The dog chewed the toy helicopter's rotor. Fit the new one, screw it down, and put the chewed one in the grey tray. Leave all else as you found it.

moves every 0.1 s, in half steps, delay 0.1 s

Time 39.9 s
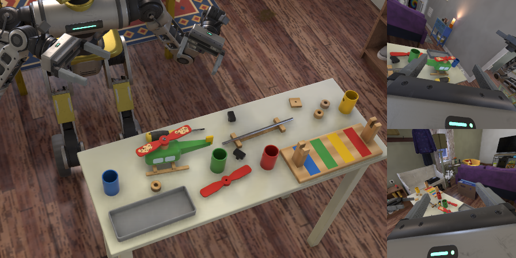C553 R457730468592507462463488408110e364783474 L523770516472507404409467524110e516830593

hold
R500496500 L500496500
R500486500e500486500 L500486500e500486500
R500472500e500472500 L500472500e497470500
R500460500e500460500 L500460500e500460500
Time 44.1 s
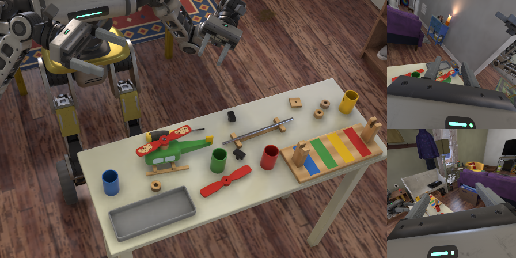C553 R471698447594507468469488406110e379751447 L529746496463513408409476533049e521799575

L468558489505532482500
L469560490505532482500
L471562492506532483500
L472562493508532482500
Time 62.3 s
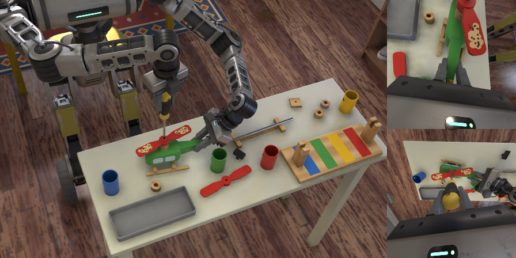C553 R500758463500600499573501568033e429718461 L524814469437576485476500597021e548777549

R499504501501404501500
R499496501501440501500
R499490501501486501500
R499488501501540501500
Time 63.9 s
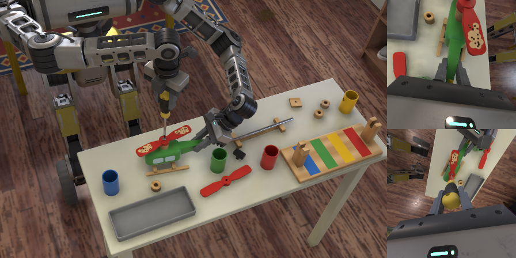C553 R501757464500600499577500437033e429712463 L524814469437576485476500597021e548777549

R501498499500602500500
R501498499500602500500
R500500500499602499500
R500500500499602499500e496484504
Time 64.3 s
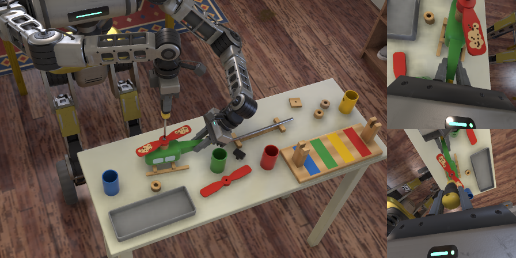C553 R501757463499600500510500401033e429711463 L524814469437576485476500597021e548777549

R500500500500604500500
R500498500500604500500
R500498500500602500500
R499498499500602500500
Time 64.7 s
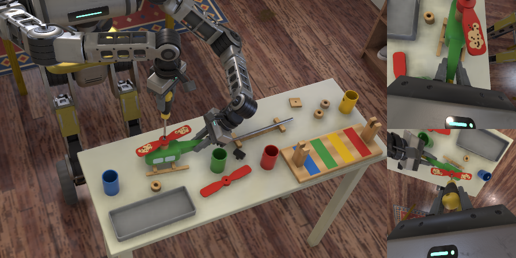C553 R501757463500600500437499423033e429708464 L524814469437576485476500597021e548777549

R499500499499602499500
R500500500499602499500
R500500500500596500500
R500506500500560500500
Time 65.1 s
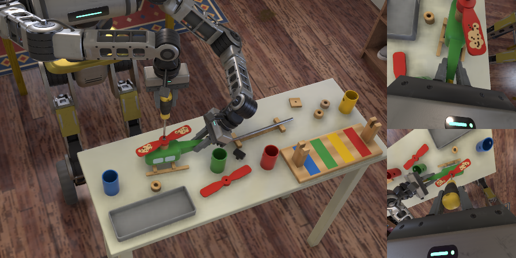C553 R501757463500600499401500490033e428705465 L524814469437576485476500597021e548777549

R500512500500520500500
hold
hold
R500504500500456500500
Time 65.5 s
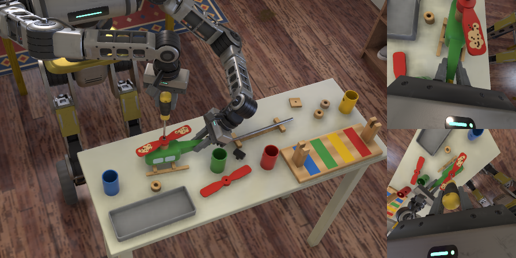C553 R501758463500600500401500516033e429705465 L524814469437576485476500597021e548777549

R500504500500412500500
R500506500500398500500
R500506500500396500500
R500506500500394500500
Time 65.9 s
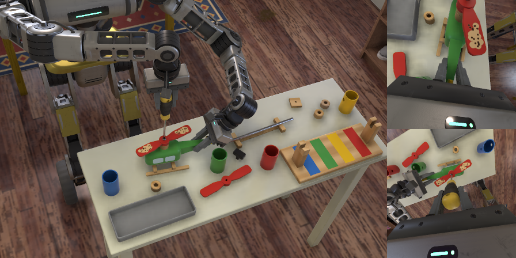C553 R501758463500600500406500466033e429707464 L524814469437576485476500597021e548777549

R500506500500394500500
R503506500500396500500
R503506500501396501500
R501506501500394500500
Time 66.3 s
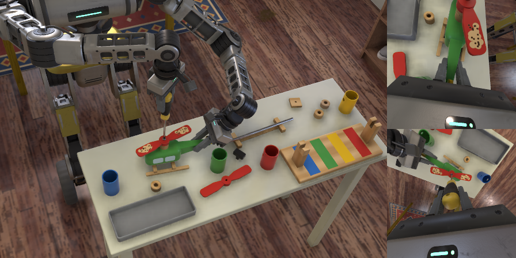C553 R500758464500600499457499410033e429709463 L524814469437576485476500597021e548777549

R500506500501394499500
R500506500501396499500
R501506501503396500500
R501506501503394500500
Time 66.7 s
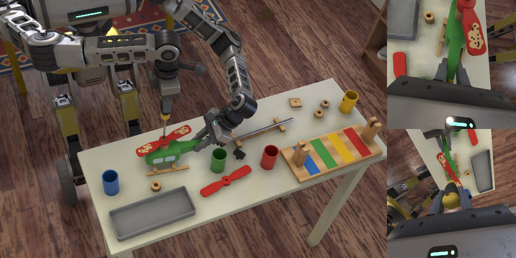C553 R500758464500600499534499406033e429712463 L524814469437576485476500597021e548777549

R501506501503394500500
R500506503503394500500
R500506503503394500500
R499506501503396500500
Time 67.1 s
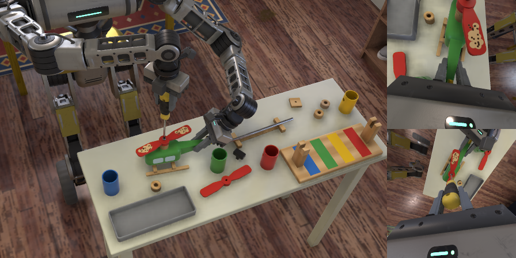C553 R500758464499600499591500458033e429713462 L524814469437577485476500597021e548777549

R499506501503396500500
R499506501503394500500
R500506500501394501500
R500506500503396503500
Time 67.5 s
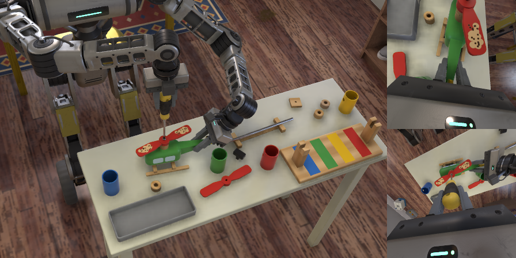C553 R500758463500600499594500534033e429715461 L524814469437577485476500597021e548777549

R500506500503396503500
R499506501501394501500
R499504501501402501500
R499496501501438501500
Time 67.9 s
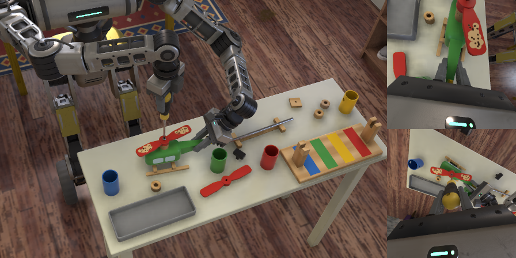C553 R500758463500600499542501591033e429716461 L524814469437577485476500597021e548777549

R499490501501484501500
R499488501501538501500
R500494500500582500500
R500498500500600500500
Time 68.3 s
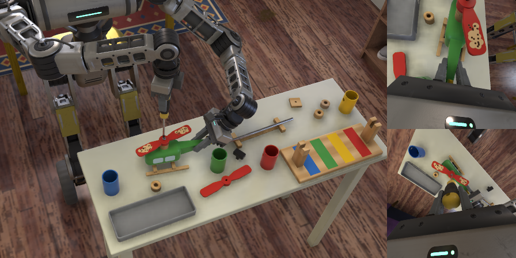C553 R500757463500600500530500595033e429716462 L524814469437576485476500597021e548777549

R501500501500602500500
R501500501499602499500
R500500500499602499500
R500498500501602499500
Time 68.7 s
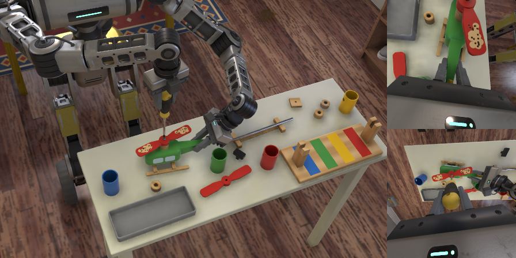C553 R500757464500600499588501547033e430715462 L524814469437576485476500597021e548777549

R500498500501602499500
R500500500500604500500
R500500500500604500500
R501498501500602500500
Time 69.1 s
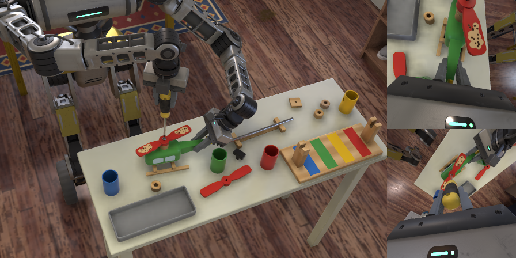C553 R500757464500600500596500471033e429714462 L524814469437576485476500597021e548777549

R501498499499602499500
R501500499499602499500
R500500500500602500500
R500498500500602500500
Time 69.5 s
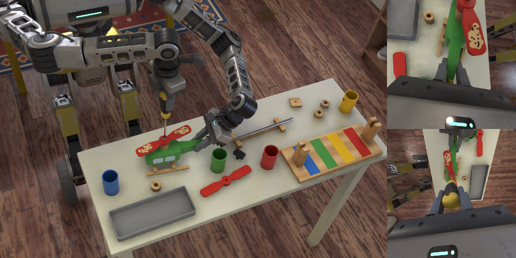C553 R501757464500600499548499412033e429712463 L524814469437576485476500597021e548777549

R500498500500604500500
R500500500500604500500
R501500499500602500500
R500500500500602500500e498484507
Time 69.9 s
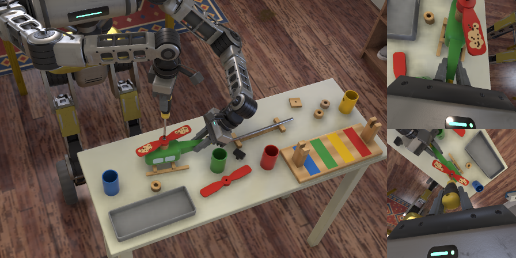C553 R501757464500600500471500404033e429710463 L524814469437576485476500597021e548777549

R500498500499602499500
R500498500499602499500
R499500499500602500500
R499500499500602500500
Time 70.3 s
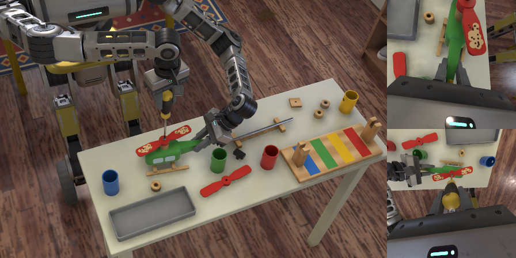C553 R501757463500600499412500452033e429707465 L524814469437576485476500597021e548777549

R500500500500596500500
R500506500500560500500
R500512500
R499510501
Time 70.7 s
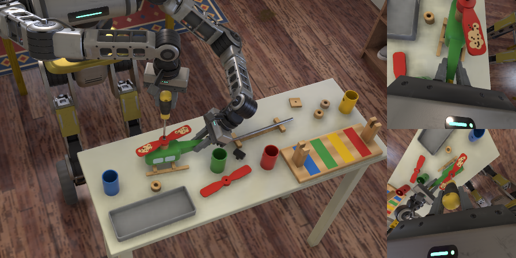C553 R501757463500600499401500515033e429705465 L524814469437576485476500597021e548777549

R500506500500500500500
hold
hold
R500506500500456500500
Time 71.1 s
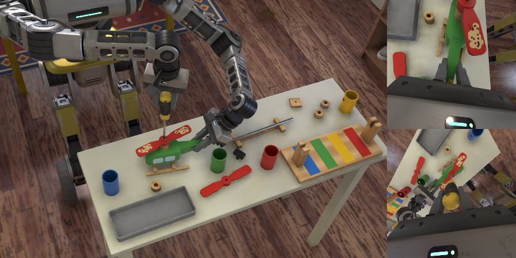C553 R501758463500600500401500517033e429706465 L524814469437576485476500597021e548777549

R500506500500412500500
R500506500500396500500
R500504500500396500500
R500506500500396500500
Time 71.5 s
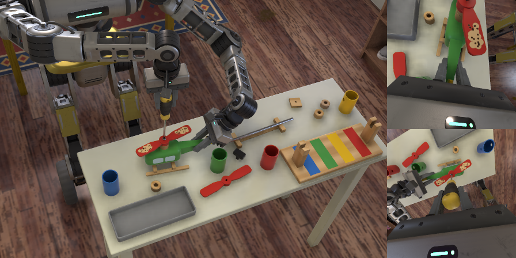C553 R501758463500600499406500466033e429707464 L524814469437576485476500597021e548777549

R503506500500394500500
R503506500500394500500
R501506501500396500500
R500506500501396499500
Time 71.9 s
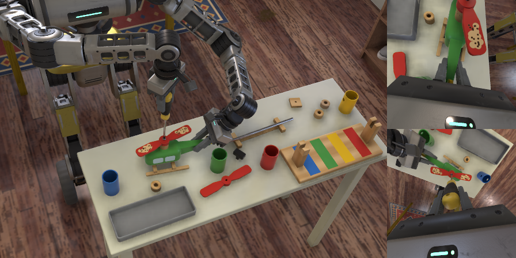C553 R501758464499600499458499409033e429710464 L524814469437576485476500597021e548777549

R500504500503394500500
R501506501503394500500
R501506501500394500500
R500506503501394499500
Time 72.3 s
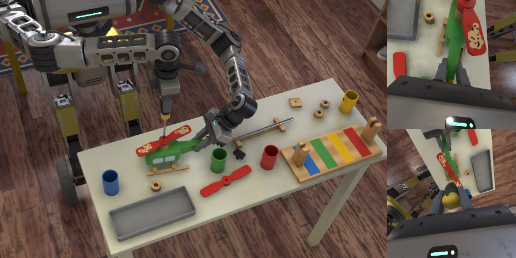C553 R500758463499600499534499406033e429712463 L524814469437577485476500597021e548777549

R500506500503396500500
R500504500503396500500
R501504501503394500500
R500506503503394500500
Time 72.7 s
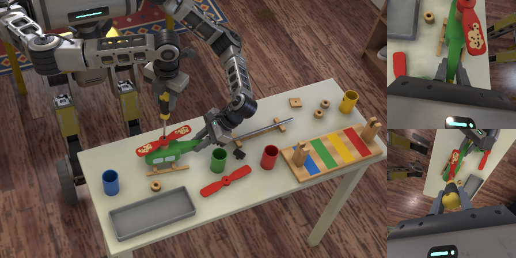C553 R500758463500600499590500457033e429714462 L524814469437577485476500597021e548777549

R500506503501394501500
R499506501503394500500
R500506500503396500500
R500506500501396501500
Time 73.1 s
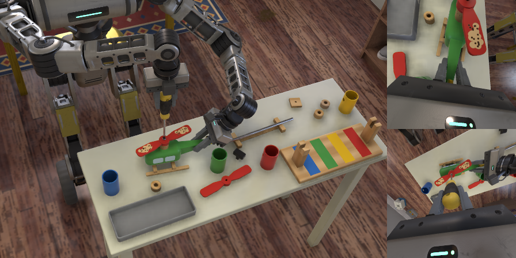C553 R500758463500600499594500534033e429715462 L524814469437577485476500597021e548777549

R500506500501394501500
R500506500501394501500
R500506500501402501500
R500506500501438501500
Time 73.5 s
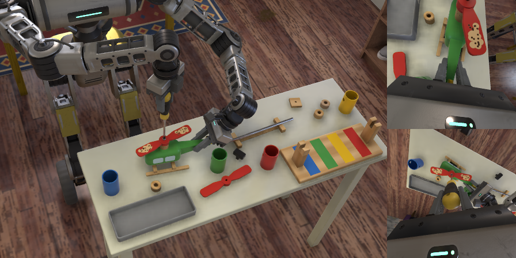C553 R500758463500600499542501591033e429717461 L524814469437577485476500597021e548777549

hold
R499506501
R499506501501498501500
hold
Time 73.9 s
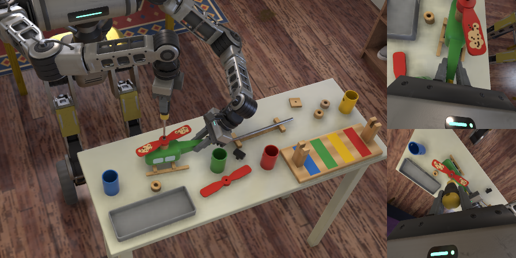C553 R500758463500600499517501599033e429717461 L524814469437577485476500597021e548777549

hold
R499496501
R499490501501506501500
R499490501501542501500
R500494500500582500500
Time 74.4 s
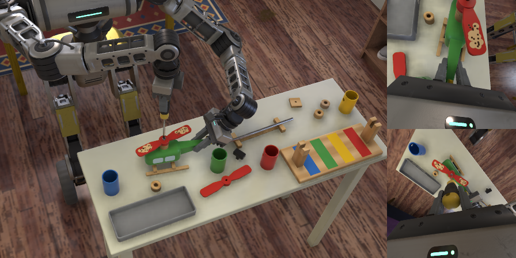C553 R500757463500600500519500598033e430717462 L524814469437576485476500597021e548778549

R500498500499600499500
R501500501499602499500
R501500501500602500500
R500498500500602500500
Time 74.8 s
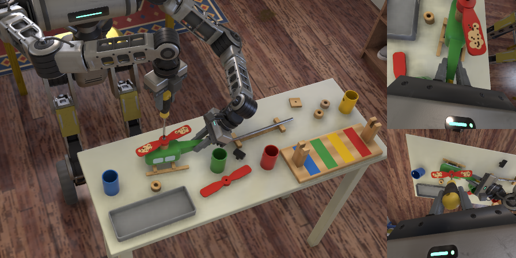C553 R500757464500600499577501564033e429715462 L524814469437576485476500597021e548777549

R500498500500602500500
R500500500500602497500
R501500501499602499500
R500498500500604500500
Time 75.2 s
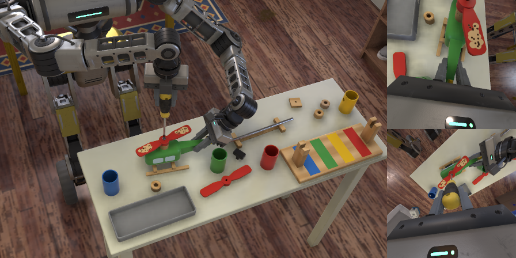C553 R500757464500600500600500491033e429714462 L524814469437576485476500597021e548777549

R500498500500604500500
R500500500500602500500e497486503
R500500500499602499500
R500498500499602499500
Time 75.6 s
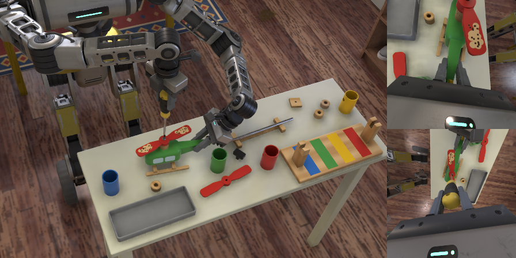C553 R500757464499600500564500423033e429712463 L524814469437576485476500597021e548777549

R501498499500602500500
R501500499501604499500
R500500500499602499500
R500500500500602500500
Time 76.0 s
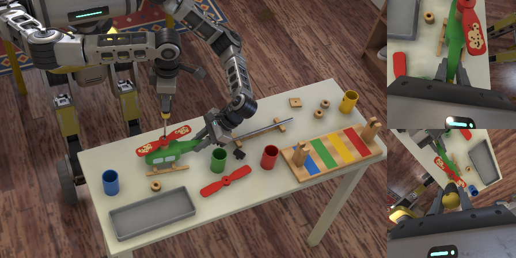C553 R501757464500600500490500400033e429710463 L524814469437576485476500597021e548777549

R500498500500602500500
R500498500500602500500
R500500500500602500500
R499500499500604500500
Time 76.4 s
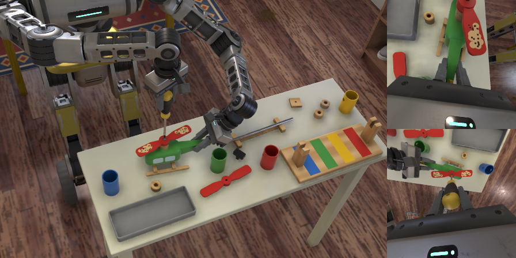C553 R501757463500600500423500436033e429708464 L524814469437576485476500597021e548777549

R499498499500604500500
R500500500499596499500
R500506500500558500500
R500512500500520500500
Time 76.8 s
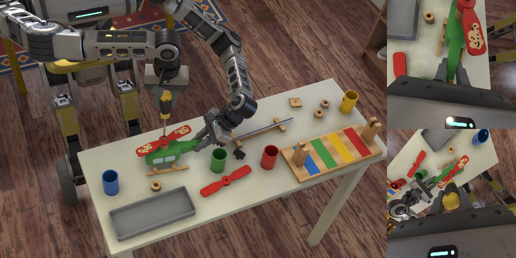C553 R501757463500600499400500508033e429706465 L524814469437576485476500597021e548777549

R500510500
hold
hold
R500506500500456500500
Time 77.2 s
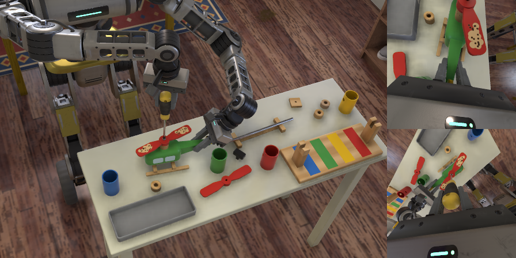C553 R501758463500600499401500517033e428706465 L524814469437576485476500597021e548777549

R500506500500412500500
R501506499501396501500
R501506499501396501500
R501506501500396500500
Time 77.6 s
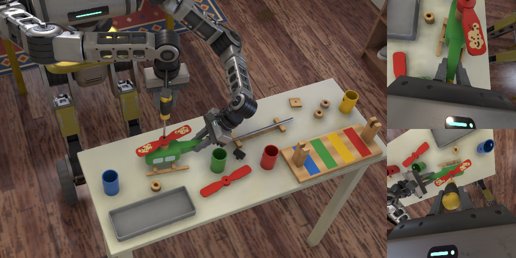C553 R501758463500600500406500466033e429708464 L524814469437577485476500597021e548777549

R501506501500394500500
R500506500500394500500
R500506500501394499500
R500506500501394499500
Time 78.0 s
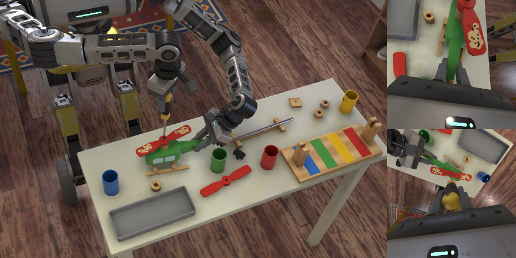C553 R501758464499600499457499410033e429710463 L524814469437577485476500597021e548777549

R501506501500396500500
R501506501500396500500
R501506501503394500500
R500506500503394500500
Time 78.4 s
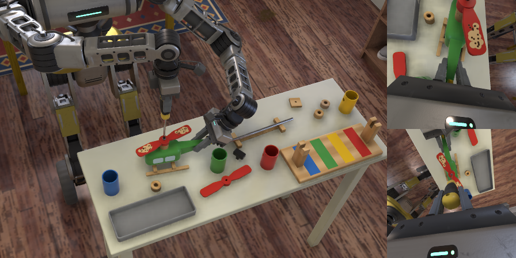C553 R500758464499600499534499406033e429712463 L524814469437577485476500597021e548777549

R500506503503394500500
R500506503503394500500
R500506503503396500500
R499506501503396500500
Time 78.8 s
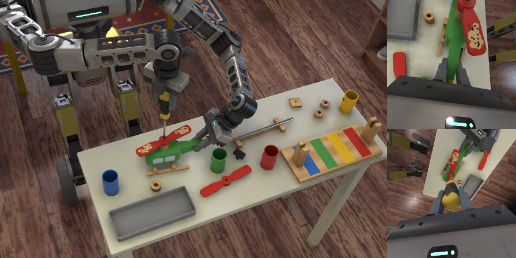C553 R500758464500600499591500458033e429714462 L524814469437577485476500597021e548777549

R500506500503394500500
R500506500501394501500
R500506503501394501500
R499506501501394501500
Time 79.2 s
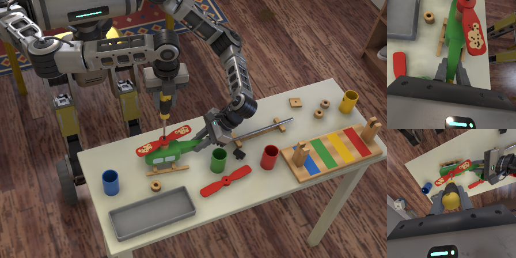C553 R500758463500600499594500534033e429715462 L524814469437577485476500597021e548777549

R500506500501396501500
R500506500503396503500
R500506500503402503500
R499506501501438501500
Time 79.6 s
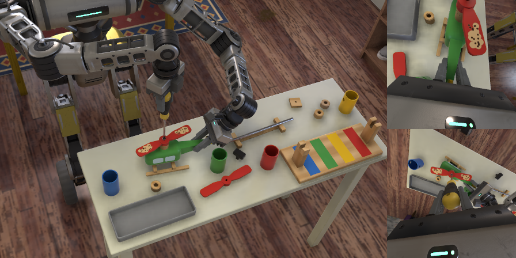C553 R500758463500600499543501590033e429716461 L524814469437577485476500597021e548777549

R499506501501476501500
hold
hold
R499496501
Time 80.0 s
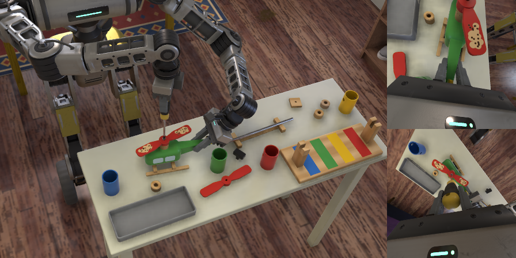C553 R500758463500600499517501599033e429717461 L524814469437577485476500597021e548777549

R499490501501506501500
R499490501500542500500
R500494500500582500500
R500498500500600500500
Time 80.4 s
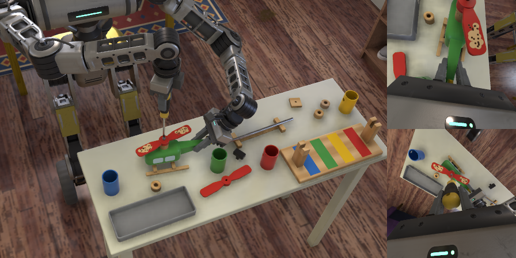C553 R500756464500600499538501592033e430716462 L524814469437576485476500597021e548777549

R500500500500602500500
R501500501499602499500
R501498501499602499500
R500498500501602499500
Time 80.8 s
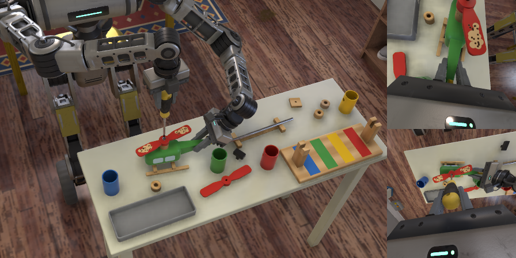C553 R500756464500600499592501539033e430715462 L524814469437576485476500597021e548777549

R500500500501604499500
R500500500500604500500
R500498500500602500500e498486504
R500498500499602499500
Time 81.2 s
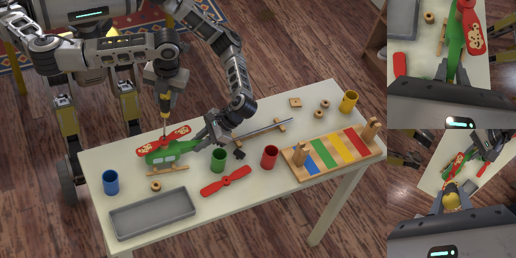C553 R500756464500600500592500462033e429714462 L524814469437576485476500597021e548777549

R500500500499602499500
R501500501500602500500
R501498499500602500500
R501498499500602500500
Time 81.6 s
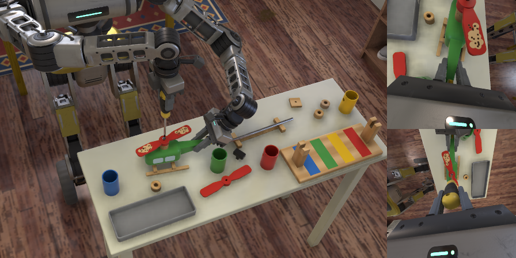C553 R501756464500600500539500408033e429711463 L524814469437576485476500597021e548777549

R500500500500604500500
R500500500500604500500
R500500500499602499500
R500498500499602499500
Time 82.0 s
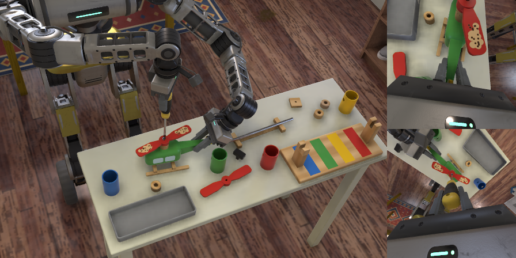C553 R501757463500600500462500408033e429709464 L524814469437576485476500597021e548777549

R500498500500602500500
R499500499500602500500
R499500499500602500500
R499498499500604500500
